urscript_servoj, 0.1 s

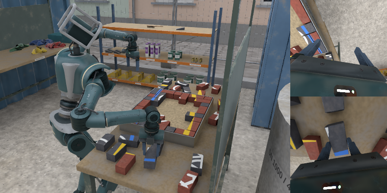R joints 104 136 -103 112 -100 91 -68, 116 -591 77, -1 1 -100, 71 -71 -1, 52. L joints 120 28 -110 91 -64 85 -122, 473 111 254, 0 0 -100, 0 100 0, 110. Torso joints 368. Base. Camera -469 -1368 811, 53 74 -41, 81 -58 0
servoj([1.8065, 2.3708, -1.8053, 1.9552, -1.7436, 1.5817, -1.1800]) # right
rq_move(135) # right
servoj([2.0948, 0.4830, -1.9152, 1.5966, -1.1118, 1.4857, -2.1288]) # left
rq_move(0) # left
set_torso([0.368])
set_base([0.000, 0.000, 0.0000])

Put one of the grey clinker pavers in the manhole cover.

servoj([1.7471, 2.3440, -1.6248, 2.0209, -1.6444, 1.6920, -1.0820]) # right
rq_move(160) # right
servoj([2.0942, 0.4845, -1.9158, 1.5976, -1.1126, 1.4845, -2.1293]) # left
set_base([0.000, 0.000, 0.0001])
